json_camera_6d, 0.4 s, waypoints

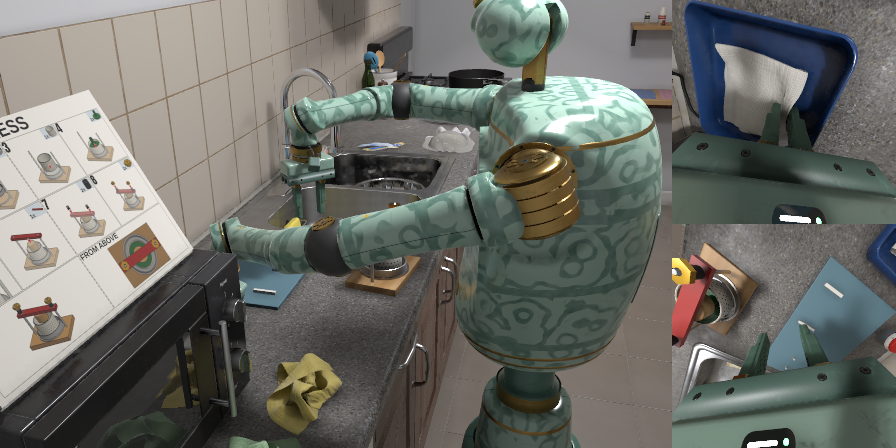R -59 -32 1464, 4 92 39, -89 21 -40, 42. L -268 203 1329, -32 82 47, 90 42 -13, 12. Base. Camera 726, -4 -92 -39
{"right": {"position": [-0.059, -0.032, 1.464], "rotation": [0.448, 0.332, -0.830, -0.893, 0.207, -0.399], "gripper": 0.042}, "left": {"position": [-0.268, 0.203, 1.329], "rotation": [0.306, -0.382, 0.872, 0.898, 0.420, -0.131], "gripper": 0.012}, "base": [0.000, 0.000, 0.000]}

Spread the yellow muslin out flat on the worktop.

{"right": {"position": [-0.059, -0.032, 1.463], "rotation": [0.448, 0.333, -0.830, -0.893, 0.207, -0.399], "gripper": 0.042}, "left": {"position": [-0.261, 0.204, 1.326], "rotation": [0.306, -0.377, 0.874, 0.910, 0.386, -0.152], "gripper": 0.012}, "base": [0.000, 0.000, 0.000]}
